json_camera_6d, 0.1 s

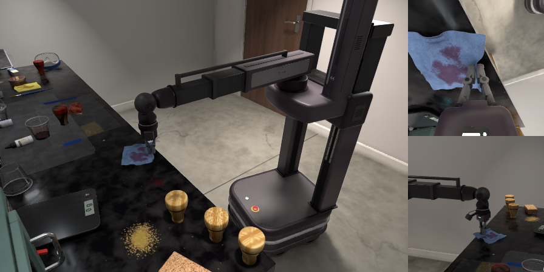R -198 55 1047, 1 85 53, 99 -9 14, 2. Camera 1515, -1 -85 -53
{"arm": {"position": [-0.198, 0.055, 1.047], "rotation": [-0.170, -0.522, 0.836, 0.985, -0.095, 0.141], "gripper": 0.002}}

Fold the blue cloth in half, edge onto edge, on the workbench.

{"arm": {"position": [-0.203, 0.064, 1.034], "rotation": [-0.014, -0.530, 0.848, 1.000, -0.013, 0.009], "gripper": 0.000}}
